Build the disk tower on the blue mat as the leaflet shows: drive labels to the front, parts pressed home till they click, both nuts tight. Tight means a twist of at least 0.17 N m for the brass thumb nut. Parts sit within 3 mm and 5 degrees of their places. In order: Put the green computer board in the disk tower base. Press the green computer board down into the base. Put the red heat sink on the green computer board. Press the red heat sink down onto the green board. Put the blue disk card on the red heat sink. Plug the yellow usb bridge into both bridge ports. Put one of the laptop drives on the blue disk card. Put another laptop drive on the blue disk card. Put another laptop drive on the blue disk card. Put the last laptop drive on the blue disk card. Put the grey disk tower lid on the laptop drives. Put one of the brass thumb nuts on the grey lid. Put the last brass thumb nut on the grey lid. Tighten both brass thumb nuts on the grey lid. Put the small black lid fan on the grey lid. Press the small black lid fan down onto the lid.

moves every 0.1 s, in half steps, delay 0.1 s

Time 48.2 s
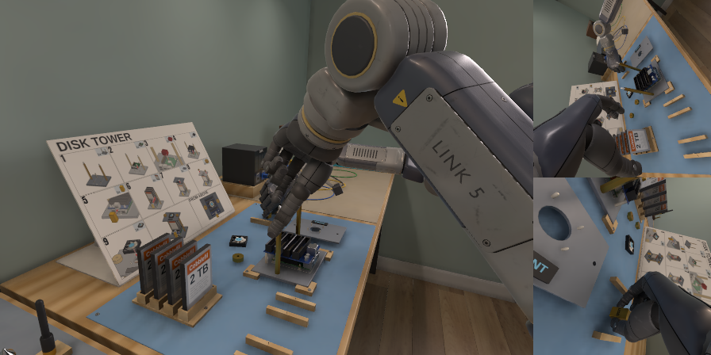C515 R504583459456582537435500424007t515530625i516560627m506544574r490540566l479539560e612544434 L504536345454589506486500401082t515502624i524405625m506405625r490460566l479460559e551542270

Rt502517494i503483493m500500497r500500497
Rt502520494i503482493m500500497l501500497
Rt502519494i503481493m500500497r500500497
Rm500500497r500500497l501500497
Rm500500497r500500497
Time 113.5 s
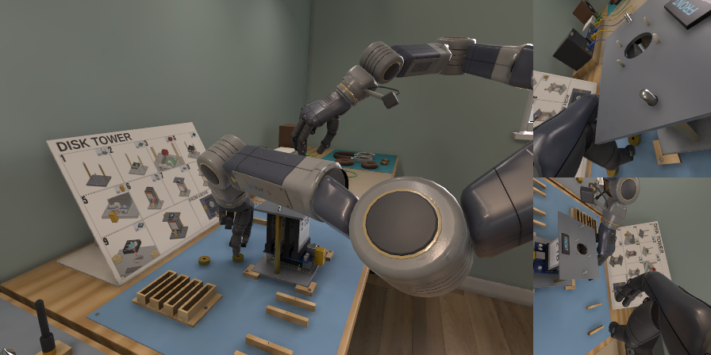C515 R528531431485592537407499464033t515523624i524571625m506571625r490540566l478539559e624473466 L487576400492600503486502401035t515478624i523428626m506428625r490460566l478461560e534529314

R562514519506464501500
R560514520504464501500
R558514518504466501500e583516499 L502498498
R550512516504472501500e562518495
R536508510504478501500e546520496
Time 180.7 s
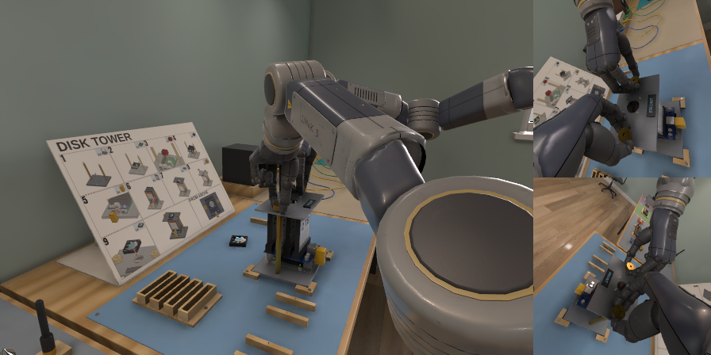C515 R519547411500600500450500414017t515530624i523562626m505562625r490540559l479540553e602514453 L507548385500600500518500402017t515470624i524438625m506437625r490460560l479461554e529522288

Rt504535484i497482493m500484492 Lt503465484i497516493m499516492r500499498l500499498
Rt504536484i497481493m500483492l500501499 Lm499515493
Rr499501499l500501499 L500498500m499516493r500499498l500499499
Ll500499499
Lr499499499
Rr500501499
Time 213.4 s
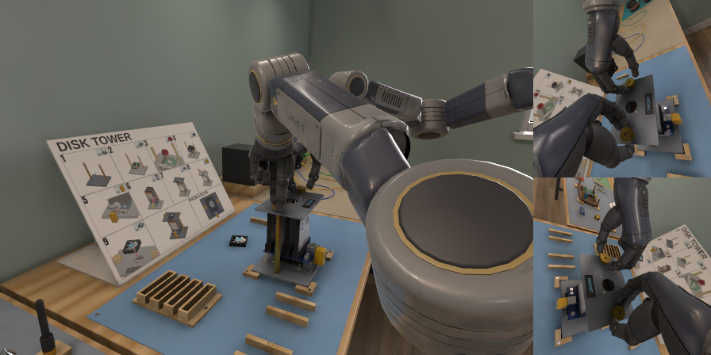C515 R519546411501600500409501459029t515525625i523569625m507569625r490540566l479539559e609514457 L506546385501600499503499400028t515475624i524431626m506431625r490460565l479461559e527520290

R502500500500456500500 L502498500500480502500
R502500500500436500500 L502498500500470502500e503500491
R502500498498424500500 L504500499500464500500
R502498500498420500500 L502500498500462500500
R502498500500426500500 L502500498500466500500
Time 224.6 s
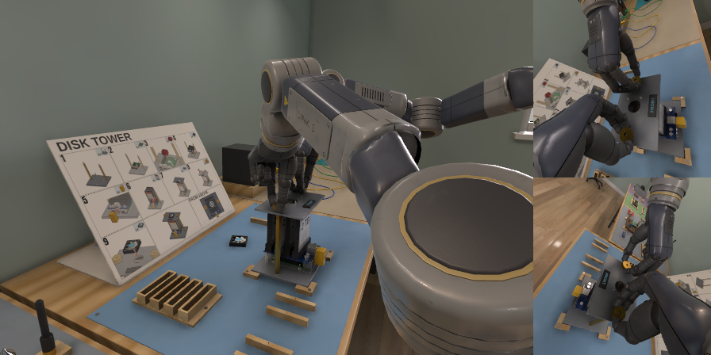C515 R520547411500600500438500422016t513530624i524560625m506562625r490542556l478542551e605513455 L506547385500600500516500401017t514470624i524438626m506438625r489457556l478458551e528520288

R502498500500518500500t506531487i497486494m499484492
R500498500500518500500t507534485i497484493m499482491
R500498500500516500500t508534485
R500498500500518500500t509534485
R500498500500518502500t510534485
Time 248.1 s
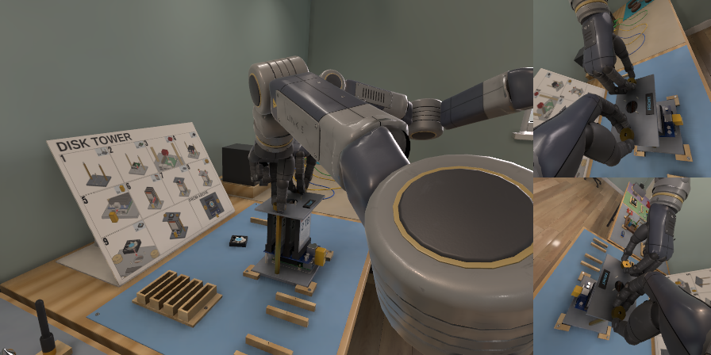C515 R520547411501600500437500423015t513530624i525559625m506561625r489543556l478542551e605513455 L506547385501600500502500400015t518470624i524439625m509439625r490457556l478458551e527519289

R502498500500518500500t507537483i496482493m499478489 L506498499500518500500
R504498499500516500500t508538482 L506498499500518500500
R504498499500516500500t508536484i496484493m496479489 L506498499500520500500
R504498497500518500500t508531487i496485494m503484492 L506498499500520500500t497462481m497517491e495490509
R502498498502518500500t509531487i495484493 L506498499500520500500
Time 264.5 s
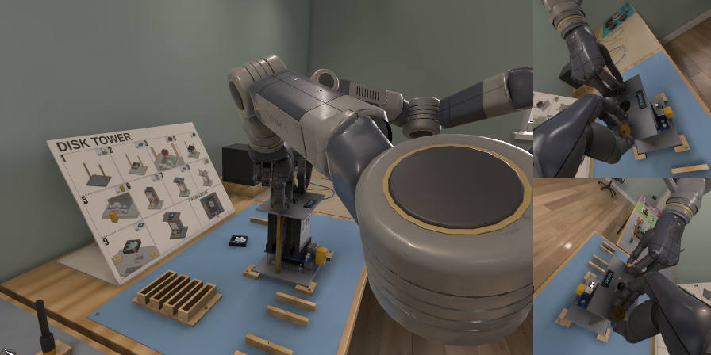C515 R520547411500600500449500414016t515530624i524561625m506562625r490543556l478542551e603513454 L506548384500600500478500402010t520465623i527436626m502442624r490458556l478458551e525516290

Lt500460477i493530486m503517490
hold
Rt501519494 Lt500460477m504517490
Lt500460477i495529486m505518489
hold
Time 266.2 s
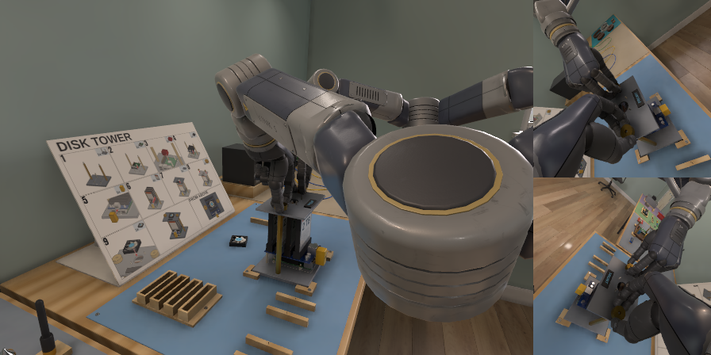C515 R520547411500600500449500414017t515529624i524561625m506562625r490543556l478542551e603513454 L506548385500600500466500406012t523466624i524434626m505444624r490458556l478458551e525515293

Rt500498500i500503500m500503500 Lt499502500i500497500m501496500
Lt499503500i500496500m501495501
Lt496504500i499497500m501493501r500500503l501502502
Ri500501500m500501500r500500501l500500501 Lt493504501i499501500m500493501r500501504l501502503
Ri500501500m500501500r500499504l500500503 Lt493502500i499504499m500494500r500503504l500502506
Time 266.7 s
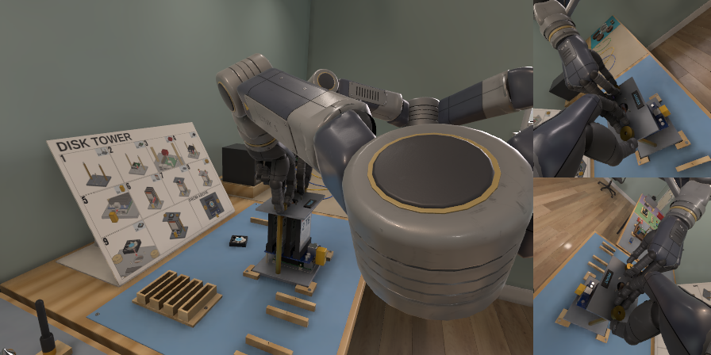C515 R520547411500600500449500414023t515526624i524564625m506565625r490543556l478542551e603513454 L506548385500600500465500406023t523472624i525430626m506437625r490458557l478459552e525515293

Rt500501500i500502500r500497505l500499503 Lt496500500m500497500r500501505
Rr500498506l501498505 Lt498499500m500501500r500501505
Rm501501500r500500504 Lr500500504l501500502
Rr500501503l500500503 Ll501500502
Rt500498500i500503500m500503500r500500502l500500502
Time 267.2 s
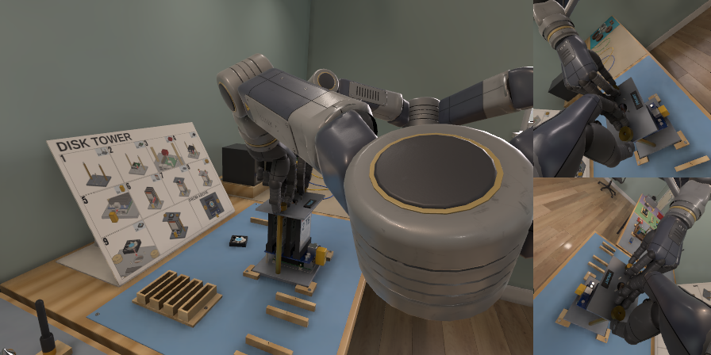C515 R520547411500600500449500414024t515527624i524566625m506566625r490540563l478540556e603513454 L507548385500600500464500407024t516473624i524433625m506433625r490460565l478461558e525515293

R502488500t500496500i500504500m500504500r500500502e496488503 Lr500500501
R502478500
R504466501m500502500r500500501l501500501
R505458503
R505460503
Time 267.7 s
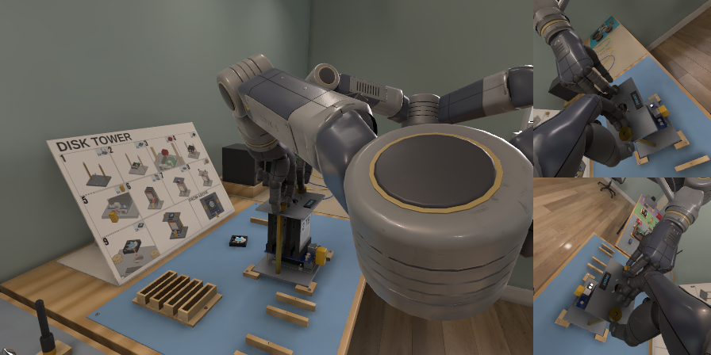C515 R520543411500600500449500414032t515523624i524570625m506570625r490541565l478540559e602510455 L507548385500600500464500407024t516473624i524433625m506434625r490460566l479461559e525515293

R504468501r500500501l500499501
R502478500
hold
hold
hold
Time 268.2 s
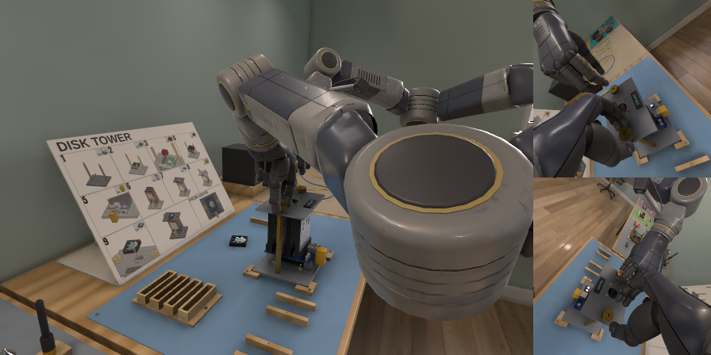C515 R520536412500600500449500414032t515523624i524570625m506571625r490541566l479539560e601507456 L507548385500600500464500407024t516473624i524433625m506434625r490460566l479461559e525515293

Rt500499500i499502501
Rt500493501i499509502m499493496
Rt500482502i496521502m499481482
Rt500472500i495528499m500474462
Rt500473497i494525496m500484460
Rt501482496i495514496m501495474
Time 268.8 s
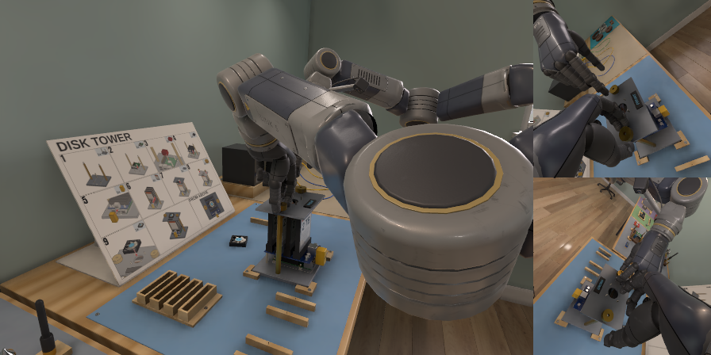C515 R520536412500600500449500414056t515500626i520596627m505546595r490541566l479539560e601507456 L507548385500600500464500407024t516473624i524433625m506434625r490460566l479461559e525515293

Rt500492498m501498490
Rm501499494
Rt500499500
Rm500500497
hold
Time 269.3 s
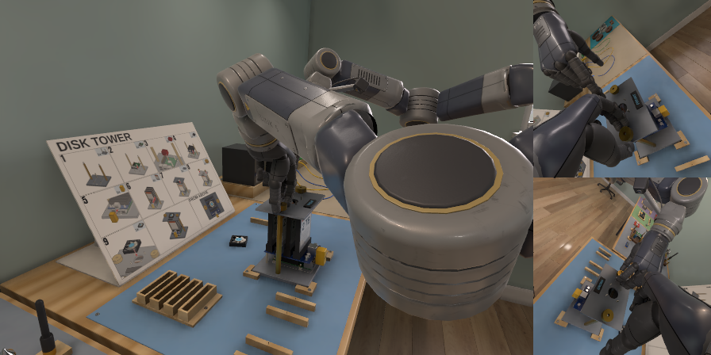C515 R520536412500600500449500414072t515488623i516606623m506544575r490541566l479539560e601507456 L507548385500600500464500407024t516473624i524433625m506434625r490460566l479461559e525515293

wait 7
R489504506503496506500t500506501i500486502 L501482496t499504500i500496500m500495500
R472512513506490511500t500512501i500481502 L500468490
R454520516509486517500t500513501i500483501e477496486 L499466470501496508500e499486470
R440528519510482523500t500513500i500488500e470498479 L501472447503492518500e508496440
R433538514511478527500t500513500i500494500e467508473 L501480425507488525500e522510417
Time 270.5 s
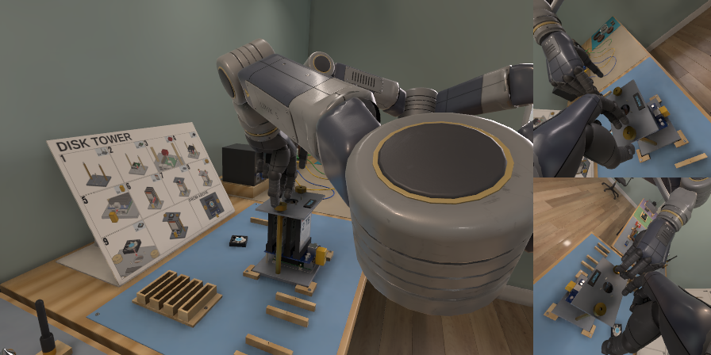C515 R514539415493600504455500411052t515499624i516588625m506543574r490541566l479539560e599507454 L506543382498600500465500406032t515477624i524430625m506429625r490460566l479461559e524513290

R435550510509478527500t500503500i500498500 L503486412509486529500e536522406
R445564508507480527500t500507500i500491499m500500498r500500499l500501499 L502488408508486531500e546526406
R457574508507480529500t500501500i500499500m499500500r500499500 L503488412508486531500e554526413
R467580508507478529500t500508500i500493500m500500499r500500499 L503490416507486529500
R469580510505478530500t500502500i500503501m500500501r500500501l501500500 L502490422507488527500
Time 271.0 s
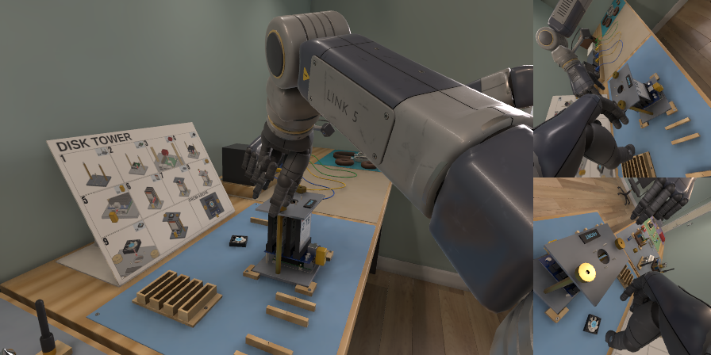C515 R496554418468594507473498404035t515510624i516577625m506543573r490540566l478539559e592513447 L505538359470595506478499402033t515477624i524429625m506429625r490460566l479461559e535519265

R469580508505480528500 L501492439504490522500
R471574507505482526500 L502494457502492514500
R479558506504484520500 L502496477501496508500
R487540504503488516500
R494520503r500500499
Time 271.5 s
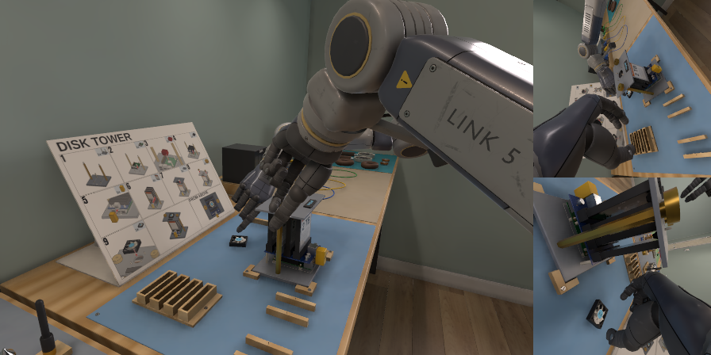C515 R487574420446584503491498400034t515512624i516580626m506543574r490540567l479539559e589522437 L504536345453588507487501401033t515477624i524429625m506429625r490460566l479461559e548525253

hold
hold
hold
hold
hold
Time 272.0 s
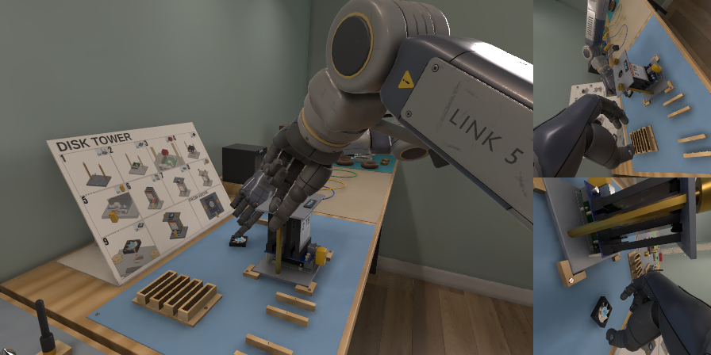C515 R486577420443582502494499400034t515512624i516580626m506543574r490540566l479539559e588523436 L504536345453588507486500401033t515477624i524429625m506429625r490460566l479461559e548525253

L502500502
R502496502
hold
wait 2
R504514499
R504530499
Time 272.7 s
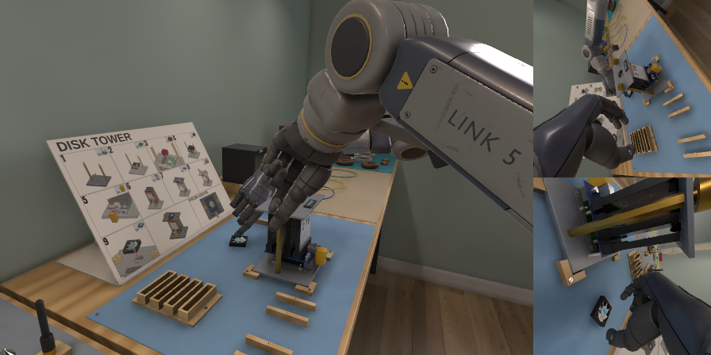C515 R486577420443582502494499400034t515512624i516580626m506543574r490540566l479539559e588523436 L504536345453588507486500401033t515477624i524429625m506429625r490460566l479461559e548525253

R502536500
R502530500
R504518499
hold
hold
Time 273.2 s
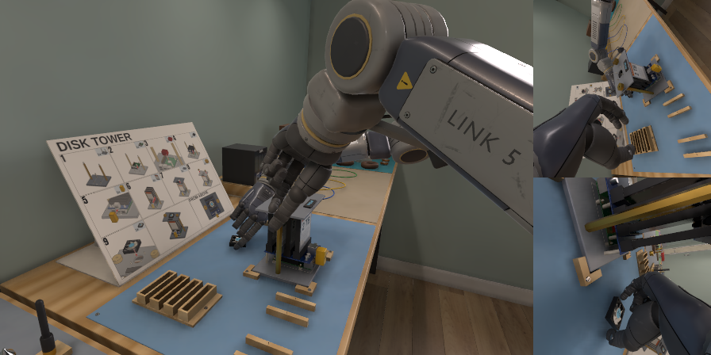C515 R486584420443582502494499400034t515512624i516580626m506543574r490540566l479539559e586524432 L504536345453588507486500401033t515477624i524429625m506429625r490460566l479461559e548525253

Rt500504500i499496499
Rt501512500i500488499
Ri500488500
Rt501511500i500489500
Rt501500500i500499500
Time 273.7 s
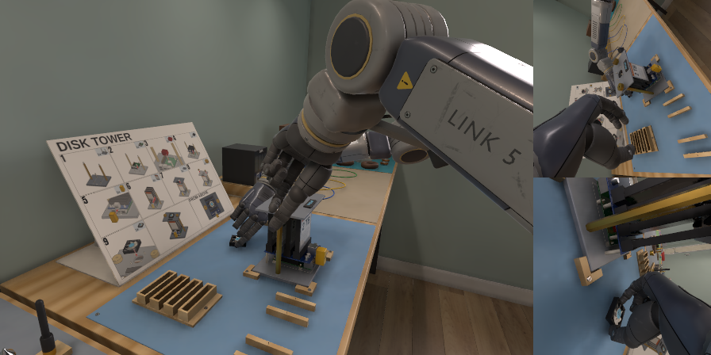C515 R486584421443582502494499400023t514519625i515571626m506543574r490540566l479539559e586524432 L504536345453588507486500401033t515477624i524429625m506429625r490460566l479461559e548525254

Rt502506498i501494498m500500499r500500499
Rt502513497i502488496m500500497r500500497l500500497
Rt502510498i501492498
Rt501507499i500495499m500500497r500500497
Rm500500497r500500497l501500498
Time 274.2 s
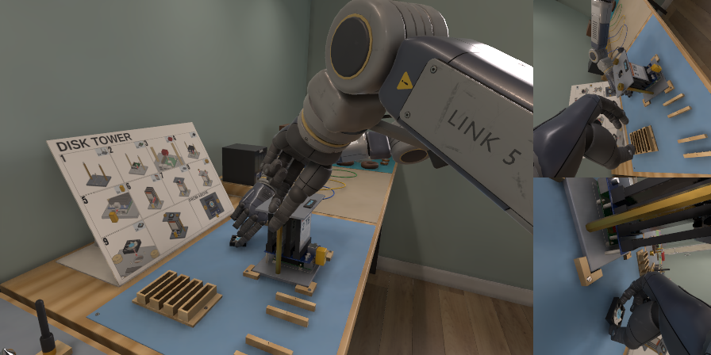C515 R486584420443582502494499400022t514519624i515570625m506543572r490540563l479539557e586524432 L504536345453588507486500401033t515477624i524429625m506429625r490460566l479461559e548525253

Rm500500497l501501498
Ri501494499m500500497r500500497l500501498
hold
R502494500m500500497r500501497l500500498
R504476497500504500500e509496515
R505454495500510500500e524498530
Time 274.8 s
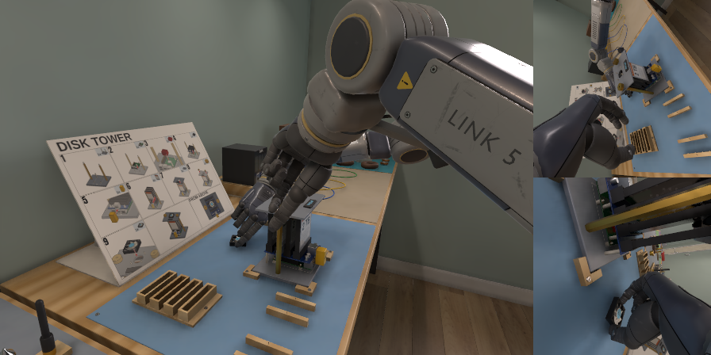C515 R486584420443582503494499400023t514520624i515570625m506544566r490541558l479540553e586524432 L504536345453588507486500401033t515477624i524429625m506429625r490460566l479461559e548525253

R508430488500520500500m500501498r499501499l500501499e538502542
R511412482500528500500e541496546
R514402477500532500500e534486545
R517400473498532500500e525474540
R528406464498528500500
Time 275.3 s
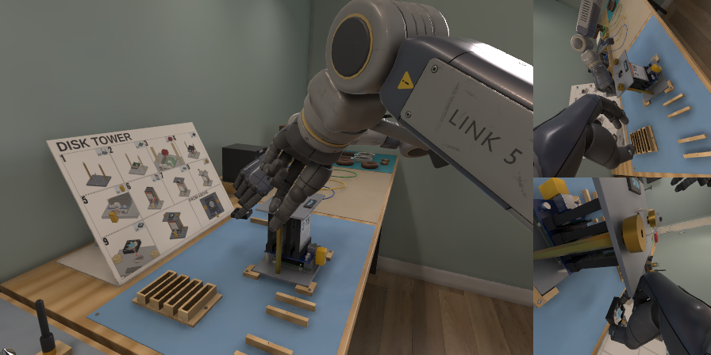C515 R488562417445582516471499404023t514520624i515570625m506545564r490541557l478541552e596523444 L504536345453588507486500401033t515477624i524429625m506429625r490460566l479461559e548525253

R544416460498522500500
R561434453500512500500
R572450449500506500500t501508499i501493499r500501499
R578472447t501510499i501491499e532502519
R579488451t501511498i501489498m500500499r500501499l500500499e533508514
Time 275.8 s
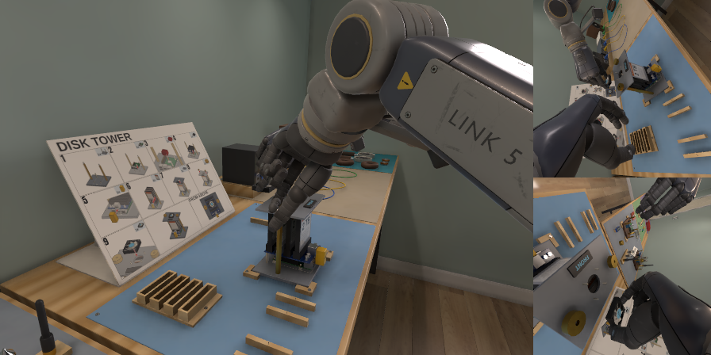C515 R502544405447582524458499409023t514520624i516571625m506545564r490542557l478541552e603518452 L504536345453588507486500401033t515477624i524429625m506429625r490460566l479461559e548525253

R564500462t501512498i501487497e528512509
R546506473t501514497i502486496
R524506486t501512498i502487497
Rt500507499i501493499l500501500
Rt500506499i500494499
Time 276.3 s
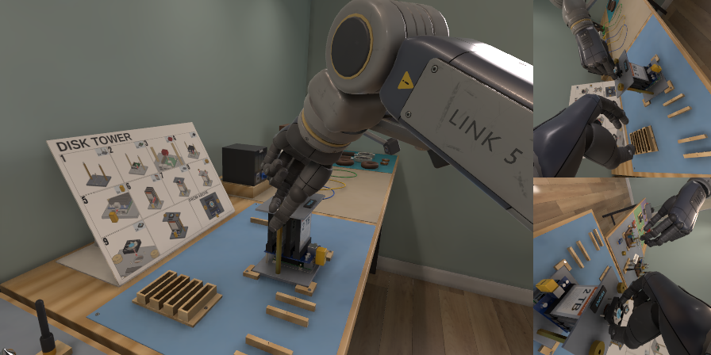C515 R515544397447582523458499409022t514520624i516570625m506545563r490543556l478541551e610521454 L504536345453588507486500401033t515477624i524429625m506429625r490460566l479461559e548525254

Rl501500500
hold
R500500500m500500501
R498504500500502500500
R500508500
R502510500
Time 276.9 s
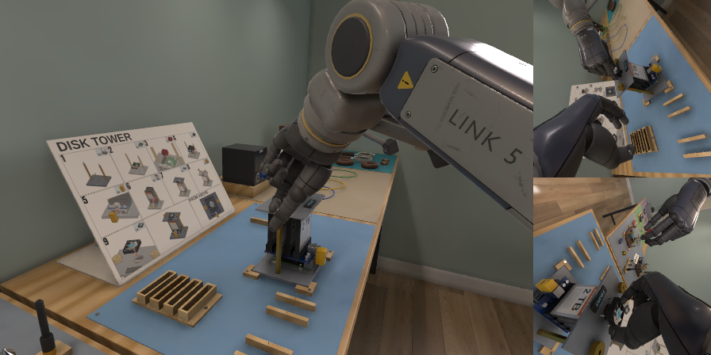C515 R514545398448582524457499410023t514520624i515570625m506545564r490543556l478542551e610521454 L504536345453588507486500401033t515477624i524429625m506429625r490460566l479461559e548525254

R502510500
R502510500
hold
hold
hold
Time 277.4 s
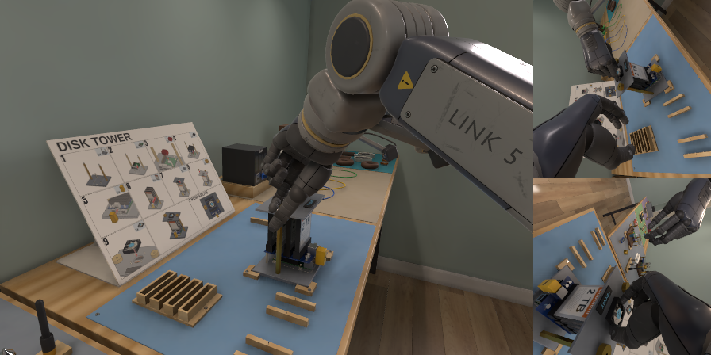C515 R514548397448582524457499410023t514520624i515570625m506545564r490543556l478542551e610522453 L504536345453588507486500401033t515477624i524429625m506429625r490460566l479461559e548525254

Rt500503500i500497500
Rt500499500i500499500
Rt500499500i500501500
Rt500497500i500503500
Rt500497500i500504500
hold
Rt501500500i500503500m500499505r500500503l500500503
Rm500499507r500499504l500499503
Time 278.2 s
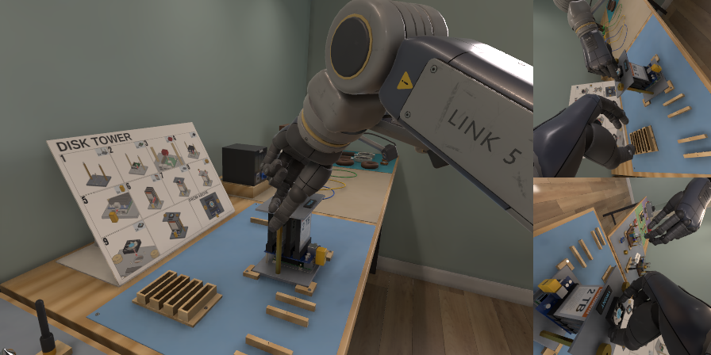C515 R514548397448582524457499410029t514516624i515575626m506545564r490543556l478542551e610522453 L504536345453588507486500401033t515477624i524429625m506429625r490460566l479461559e548525254

R502494500t501510500i500494500m500499509r500498509l501497508
R502482500t500512500i500492500m500500506
R502478500498500498500t500503500i500496500
R502484500495500495500t501506498i501494498m500501500r501500500l500501500
R500490500494498491500t501510497i501490497m500500497r500500497l501500498
